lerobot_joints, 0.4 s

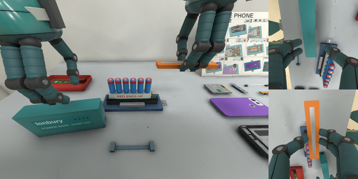R joints 102 60 -78 121 -84 83 81, 391 -118 161, -3 1 -100, -100 -2 3, 18, tips 0 -18 145, 12 18 146, -12 18 146. L joints 105 66 -91 132 -89 72 91, 343 142 125, -4 -2 -100, 100 6 -4, 49, tips 0 34 145, 12 -32 147, -12 -32 147. Torso joints 445. Base. Head 0 38. Camera 191 0 237, 79 0 -62, 0 -100 0
{"right_j1.pos": 101.6, "right_j2.pos": 60.4, "right_j3.pos": -77.9, "right_j4.pos": 120.8, "right_j5.pos": -84.4, "right_j6.pos": 82.5, "right_j7.pos": 81.3, "right_grip.pos": 15, "right_thumb_x.pos": 0.0, "right_thumb_y.pos": -17.5, "right_thumb_z.pos": 144.9, "right_index_x.pos": 11.5, "right_index_y.pos": 18.0, "right_index_z.pos": 145.9, "right_middle_x.pos": -11.5, "right_middle_y.pos": 17.9, "right_middle_z.pos": 145.8, "left_j1.pos": 105.4, "left_j2.pos": 65.8, "left_j3.pos": -90.9, "left_j4.pos": 131.9, "left_j5.pos": -88.7, "left_j6.pos": 71.9, "left_j7.pos": 90.8, "left_grip.pos": 39, "left_thumb_x.pos": 0.0, "left_thumb_y.pos": 33.7, "left_thumb_z.pos": 145.3, "left_index_x.pos": 11.5, "left_index_y.pos": -32.5, "left_index_z.pos": 146.6, "left_middle_x.pos": -11.5, "left_middle_y.pos": -32.0, "left_middle_z.pos": 146.6, "t1.pos": 444.8, "forward.pos": 0.0, "left.pos": 0.0, "turn_left.pos": 0.0, "pan.pos": -0.1, "tilt.pos": 38.1}

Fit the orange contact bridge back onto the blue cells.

{"right_j1.pos": 104.5, "right_j2.pos": 43.7, "right_j3.pos": -78.5, "right_j4.pos": 107.9, "right_j5.pos": -84.2, "right_j6.pos": 83.5, "right_j7.pos": 85.2, "right_grip.pos": 3, "right_thumb_x.pos": 0.0, "right_thumb_y.pos": 14.1, "right_thumb_z.pos": 127.2, "right_index_x.pos": 11.5, "right_index_y.pos": -4.4, "right_index_z.pos": 136.6, "right_middle_x.pos": -11.5, "right_middle_y.pos": -5.7, "right_middle_z.pos": 135.4, "left_j1.pos": 104.2, "left_j2.pos": 69.7, "left_j3.pos": -91.5, "left_j4.pos": 135.8, "left_j5.pos": -90.1, "left_j6.pos": 71.5, "left_j7.pos": 96.4, "left_grip.pos": 39, "left_thumb_x.pos": 0.0, "left_thumb_y.pos": 33.8, "left_thumb_z.pos": 145.3, "left_index_x.pos": 11.5, "left_index_y.pos": -32.6, "left_index_z.pos": 146.6, "left_middle_x.pos": -11.5, "left_middle_y.pos": -32.1, "left_middle_z.pos": 146.5, "t1.pos": 444.7, "forward.pos": -0.2, "left.pos": 0.0, "turn_left.pos": 0.0, "pan.pos": -0.1, "tilt.pos": 38.1}
